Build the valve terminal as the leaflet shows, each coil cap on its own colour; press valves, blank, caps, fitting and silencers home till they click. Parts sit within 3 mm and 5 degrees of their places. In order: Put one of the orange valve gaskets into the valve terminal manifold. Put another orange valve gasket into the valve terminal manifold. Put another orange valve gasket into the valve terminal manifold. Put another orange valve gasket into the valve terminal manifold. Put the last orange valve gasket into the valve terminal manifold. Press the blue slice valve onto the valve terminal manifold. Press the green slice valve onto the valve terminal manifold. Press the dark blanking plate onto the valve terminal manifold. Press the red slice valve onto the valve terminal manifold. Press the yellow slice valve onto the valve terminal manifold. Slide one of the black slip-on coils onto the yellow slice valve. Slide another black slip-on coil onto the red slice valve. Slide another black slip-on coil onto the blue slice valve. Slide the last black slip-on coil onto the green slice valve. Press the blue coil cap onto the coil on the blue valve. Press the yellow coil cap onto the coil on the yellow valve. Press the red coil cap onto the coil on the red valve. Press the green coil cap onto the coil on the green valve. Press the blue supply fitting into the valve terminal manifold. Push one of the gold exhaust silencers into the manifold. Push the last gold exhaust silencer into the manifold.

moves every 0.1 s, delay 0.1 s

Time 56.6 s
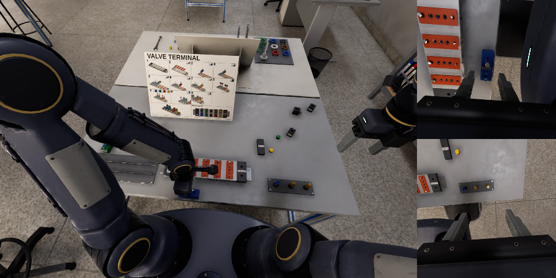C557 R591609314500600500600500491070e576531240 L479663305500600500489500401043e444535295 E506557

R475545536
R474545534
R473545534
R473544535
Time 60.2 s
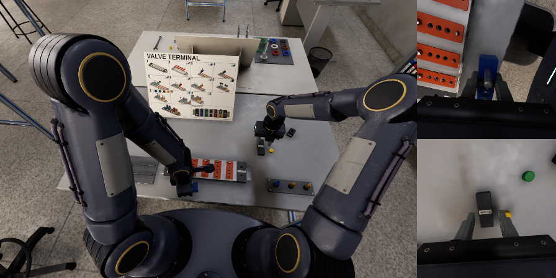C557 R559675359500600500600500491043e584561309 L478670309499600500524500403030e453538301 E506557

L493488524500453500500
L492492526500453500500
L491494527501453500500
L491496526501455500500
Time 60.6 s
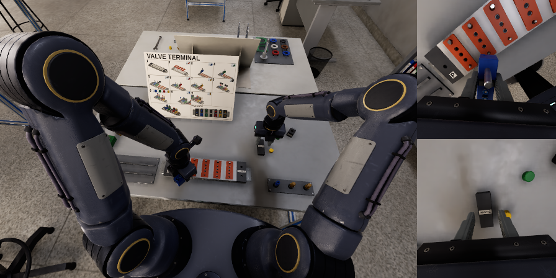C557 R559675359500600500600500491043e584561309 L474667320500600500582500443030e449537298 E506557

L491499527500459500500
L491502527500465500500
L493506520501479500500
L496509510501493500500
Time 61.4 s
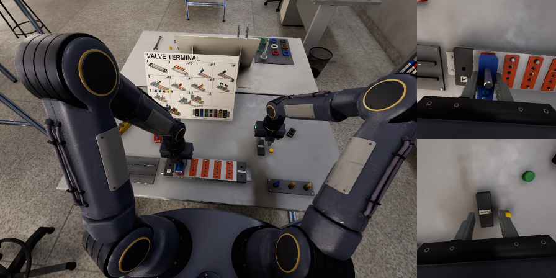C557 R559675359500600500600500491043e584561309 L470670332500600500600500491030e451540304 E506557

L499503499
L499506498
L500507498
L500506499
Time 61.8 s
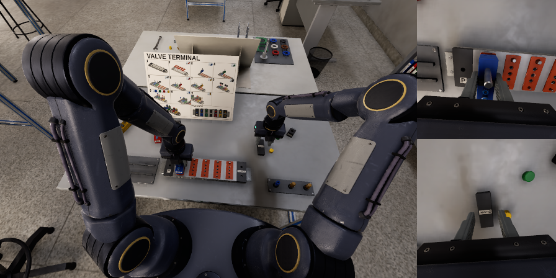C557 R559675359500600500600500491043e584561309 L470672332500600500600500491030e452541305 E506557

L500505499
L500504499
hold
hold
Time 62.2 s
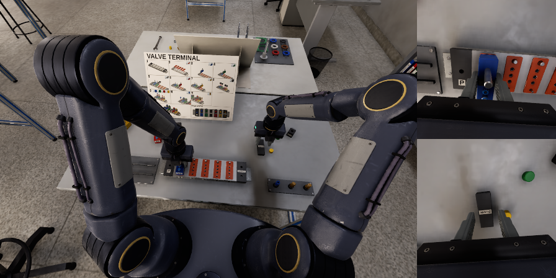C557 R559675359500600500600500491043e584561309 L470674332500600500600500491030e454542307 E506557

L500503499
L500506499
L500508499
L500509499
L500509499
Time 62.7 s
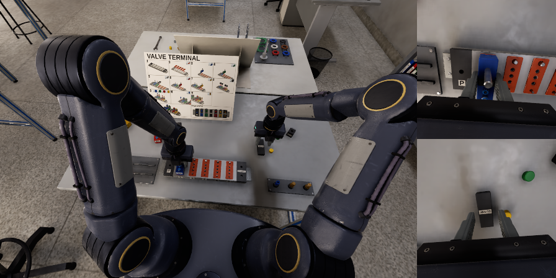C557 R559675359500600500600500491043e584561309 L470674332500600500600500491030e454543308 E506557

L500508499
L500504499
L500500499
L500499499
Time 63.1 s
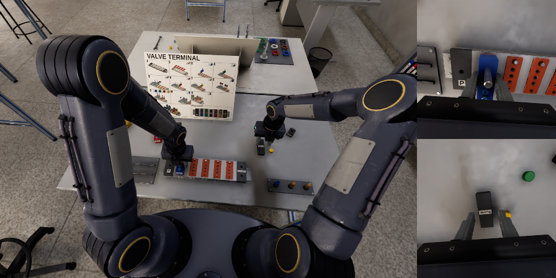C557 R559675359500600500600500491043e584561309 L470674332500600500600500491030e454542307 E506557

hold
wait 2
L500499499500500500513
hold
hold
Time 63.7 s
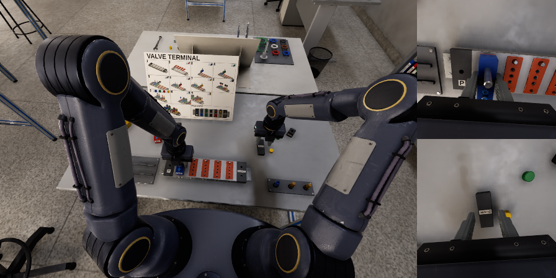C557 R559675359500600500600500491043e584561308 L470674332500600500600500491030e454542307 E506557

hold
hold
hold
L499498499
L499491499
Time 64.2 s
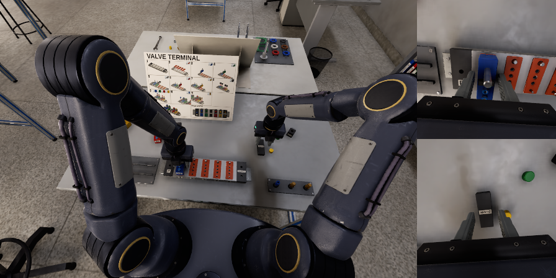C557 R559675359500600500600500491043e584561309 L470674332500600500600500491043e454542307 E506557

L500480499
L500464499
L497452500
L482452506
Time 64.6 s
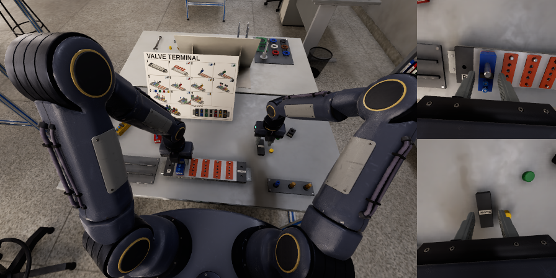C557 R559675358500600500600500491043e584561308 L470662332500600500600500491043e446535295 E506557

L463462512499501500500
L449482517499502500500
L441497520500502500500
L437504521500502501500
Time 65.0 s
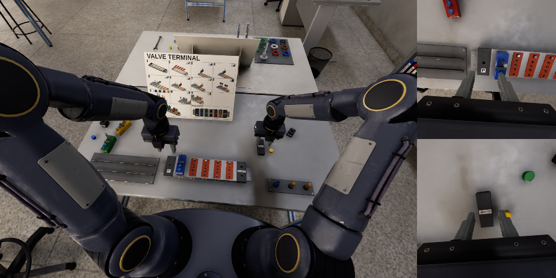C557 R559675359500600500600500491043e584561309 L453649338501600500599499489043e433534288 E506557

L437505520500503501500
L438505520500503501500
L439505520500503501500
L437505520501503500500
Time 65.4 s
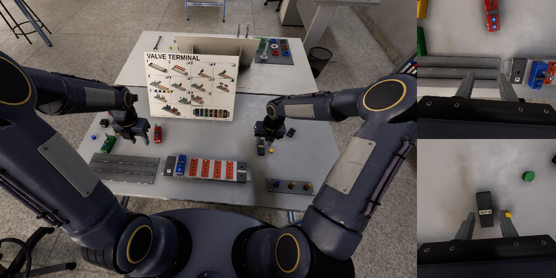C557 R559675359500600500600500491043e584561309 L426652347500600499599500485043e427538293 E506557

L437505520501503500500
L439505520500503501500
L441506520500502501500
L447511518501502501500
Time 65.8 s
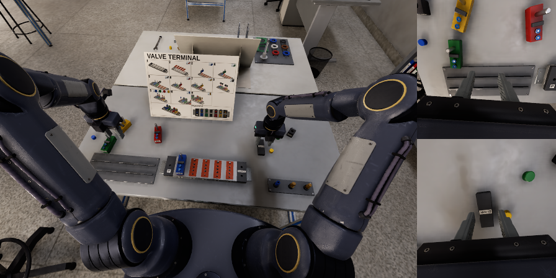C557 R559675359500600500600500491043e584561309 L399654356500600499598500480043e418546301 E506557

L458517514
L476519508
L492518502
L501510499
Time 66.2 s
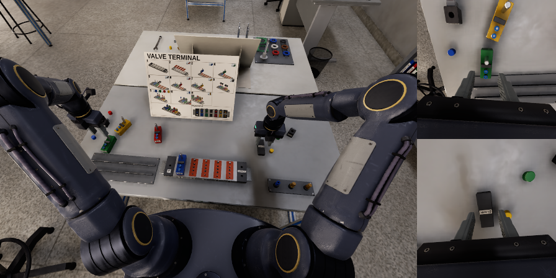C557 R559675358500600500600500491043e585561308 L384662361500600500598500479043e413554308 E506557

L502503499500500500500
hold
hold
hold
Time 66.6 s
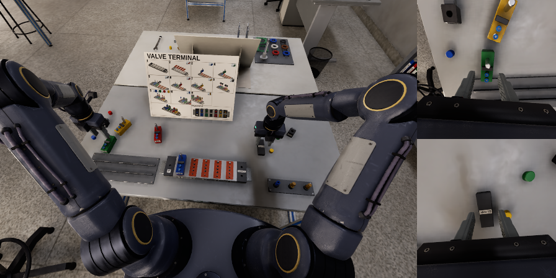C557 R559675359500600500600500491043e584561308 L384664361500600500598500479043e413555308 E506557

hold
L501498499
hold
hold
L501499499
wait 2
L501511497500499500500
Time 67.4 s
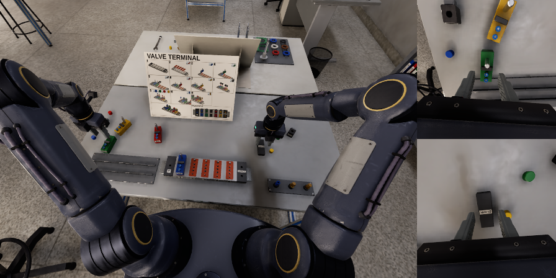C557 R559675359500600500600500491043e584561308 L384663361500600500598500479043e413554308 E506557

L501523496500498500500
L501533496500497500500
L500535497
L500528497
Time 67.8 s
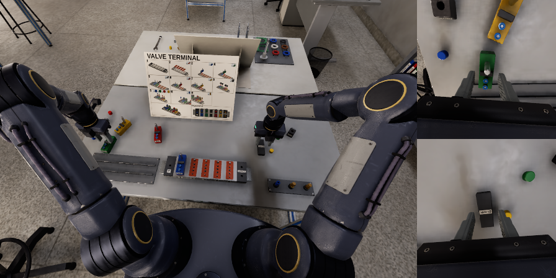C557 R559675359500600500600500491043e584561308 L384674360500600499598500482043e411559312 E506557

L500517498501499500460
L501507499501499500460
L501501499500500500460
hold
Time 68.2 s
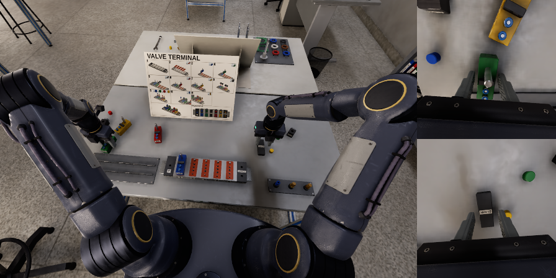C557 R559675358500600500600500491043e584561308 L384681360500600500598500483037e410563315 E506557

L501499499500500500463
hold
L501498500
L501491500
L503484499
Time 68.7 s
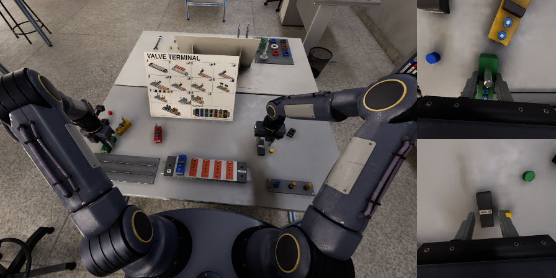C557 R559675358500600500600500491043e584561308 L384681360500600499598500483030e410563315 E506557

L515477494
L531473489
L546475485
L557479482500499500500
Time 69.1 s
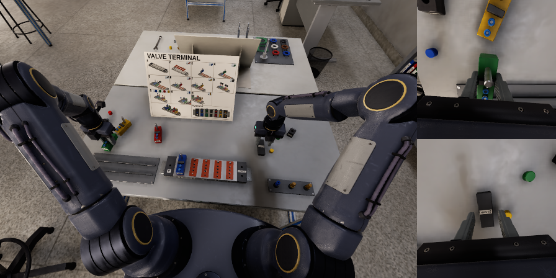C557 R559675358500600500600500491043e584561308 L394671357500600500598500483030e417552308 E506557

L559482480
L560482480500499500500
L560482481500498500500
L560482480
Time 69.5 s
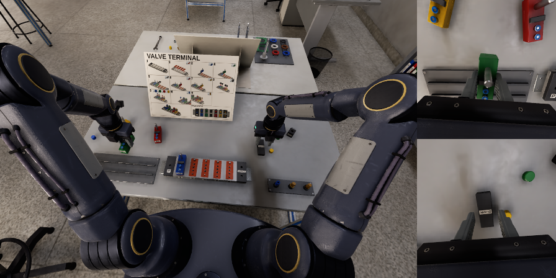C557 R559675359500600500600500491043e584561309 L416664350500600500599500484030e425544302 E506557

L559482480499499500500
L559482481499498499500
L559482481
L560482480500499500500
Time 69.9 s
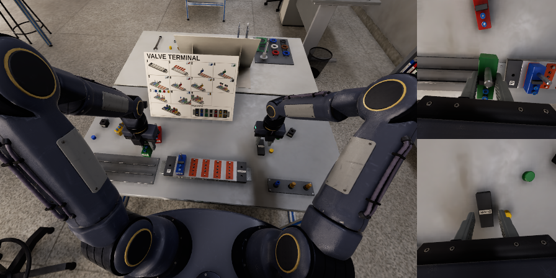C557 R559675359500600500600500491043e584561309 L446656341500600500599500487030e437535292 E506557

L560483481500499500500
L560486481500498499500
L557500481
L550515483500499500500
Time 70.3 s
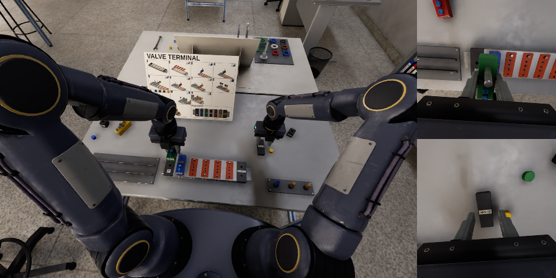C557 R559675359500600500600500491043e584561309 L469650334500600500599500489030e443533288 E506557

L532534489
L512546496500499499500
L500539499
L498525500
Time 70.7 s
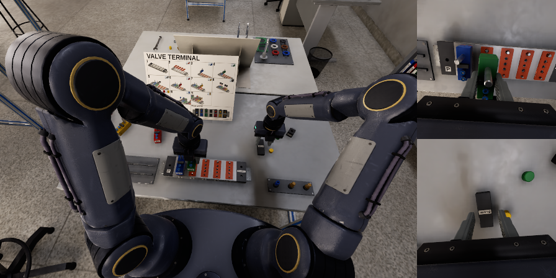C557 R558675359500600500600500491043e584561309 L483665329499600500600501490030e460539301 E506557

L499510500
L499503499500500500500
hold
hold
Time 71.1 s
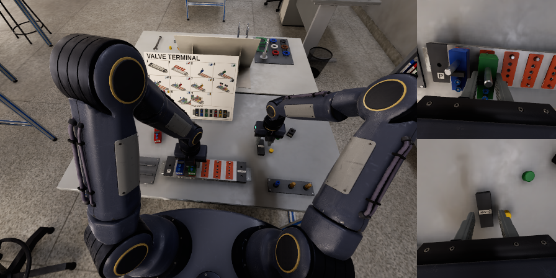C557 R559675359500600500600500491043e584561309 L483670330500600500600500490030e462540303 E506557

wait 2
L499499500
L498500500
hold
L499499499
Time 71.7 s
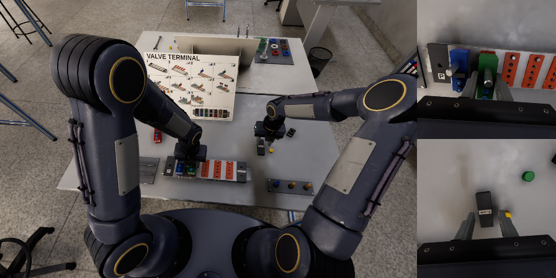C557 R559675359500600500600500491043e584561309 L482670330500600500600500490030e462540303 E506557

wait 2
R498509498500499500500 L500502500
R497518498500498500500 L500505501500499500500
R498518498 L500506501
R499512499 L500505500
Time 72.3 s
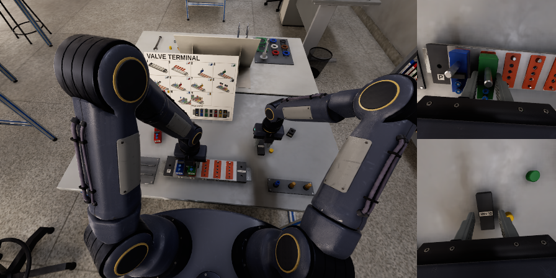C557 R558680358500600500600500492043e583564312 L482672330500600500600500491030e463542305 E506557

R499505499 L500504499
R499501499 L499504499
L499502499
hold
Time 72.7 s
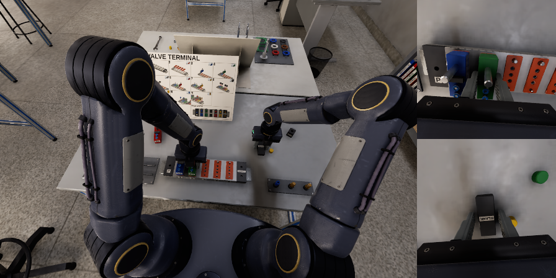C557 R558682358500600500600500492043e583565312 L482674330500600500600500491030e464543306 E506557

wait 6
R499499499500500500460 L500503499
R498499498500500500460 L500505499
R498499499500500500460 L500507499
L499509499
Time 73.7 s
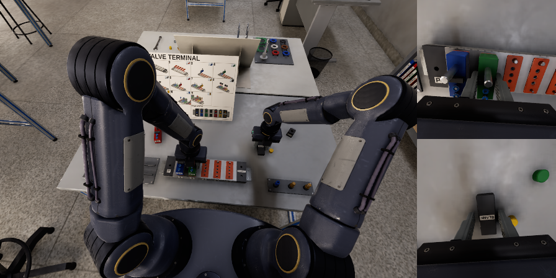C557 R557682358500600500600500492039e583565313 L483674331500600500600500491030e464543306 E506557

R500500500500500500468
R500499499 L499507499
R500493499 L499503499
R500486499 L499499499
R499476500 L499498499
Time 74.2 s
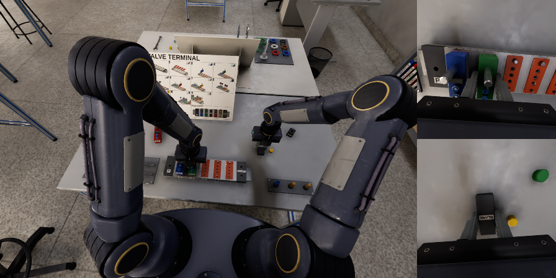C557 R557682358500600500600500492030e583565312 L483674331500600500600500491030e464543307 E506557

R499470499
R499473499
R499481499
R500490499
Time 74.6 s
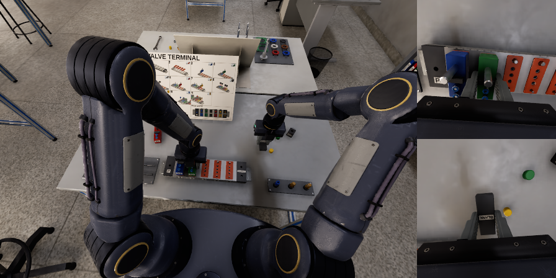C557 R557670358500600500600500492029e583558306 L482674330500600500600500491030e464543306 E506557

hold
hold
hold
hold
L499499499
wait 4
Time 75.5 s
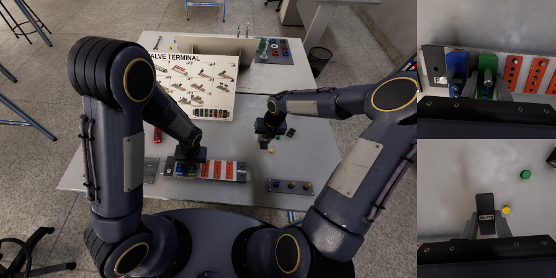C557 R557669358500600500600500492029e583557305 L482674330500600500600500491030e464543306 E506557

hold
hold
hold
L499499499500500500513
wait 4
L500500499
hold
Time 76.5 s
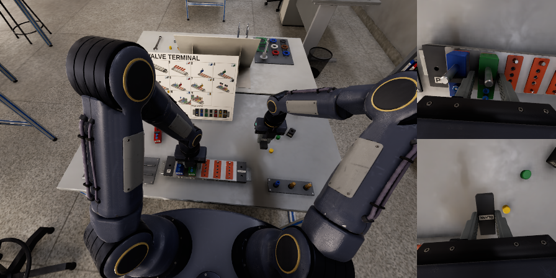C557 R557669358500600500600500492029e583557306 L482674330500600500600500491043e464543306 E506557

L500494499
L500484499
R492498496500497500500 L499469499
R481497491500492500500 L498454500
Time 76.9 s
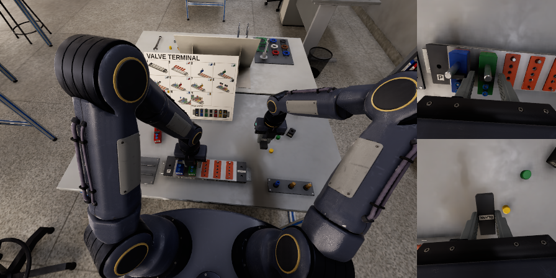C557 R557669358500600500600500493029e583557305 L483669330500600500600500491043e462541304 E506557

R471496487501479499500 L485453508
R465496485501463500500 L464465519
R465497484500453500500 L449478528
R468497485499450500500 L444488530
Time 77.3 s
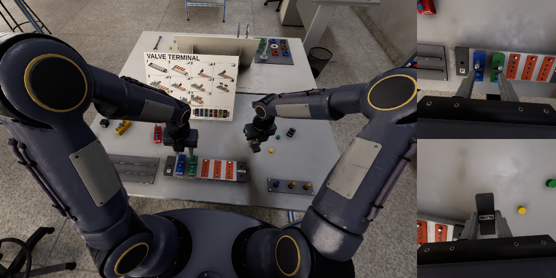C557 R543667352500600500590500543029e580556306 L469651338500600500600500491043e445534292 E506557

R470497486500449500500 L443492530
R470497486500448500500e500508507 L442493531
R470497486500448500500e500510509 L442493531
R471497487500449500500 L444493531
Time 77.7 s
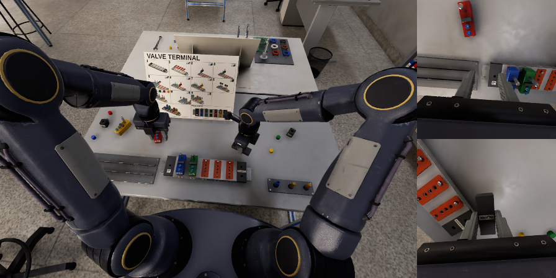C557 R531666346500600500543500590029e580558308 L448648350500600499600500491043e437535293 E506557

R471497487500449500500 L448497529
R471497486500449500500 L454505524
R471497486500449501500 L470512515
R471497486500449501500 L488517506
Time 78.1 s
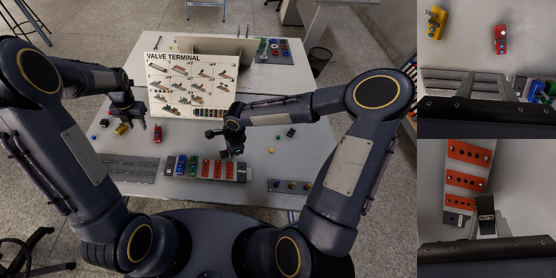C557 R519665341500600500467500594029e577561312 L426649361500600499600500491043e432540300 E506557

R472497486500448500500e491514514 L499513501
R471497486500449500500e489515514 L501505499
R468501485500453500500e483516515
R464506483500458500500
